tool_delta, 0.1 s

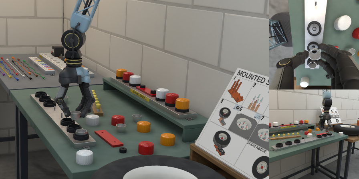R -207 497 1635, 2 100 1, 90 -3 43, 36, tips 0 -29 176, 30 24 178, 0 31 179, -30 24 177. Camera 1448, 1 24 97, 100 -5 0

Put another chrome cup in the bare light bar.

R499500501500500500485t500502499i500501500m500493499r500501500
